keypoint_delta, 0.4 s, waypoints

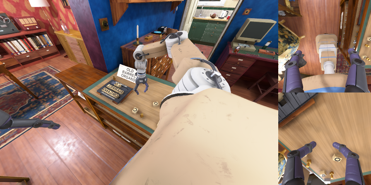R 20 525 526, 3 100 -8, 89 1 45, 46, tips 0 -32 146, 0 31 147. L -295 272 63, 0 100 0, 53 0 85, 126, tips 0 75 146, 0 -74 147. Base. Head -58 45. Camera 611, 0 71 70, 100 0 0

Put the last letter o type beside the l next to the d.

R590515471501483447521483417t500500500i500500500 L500500500
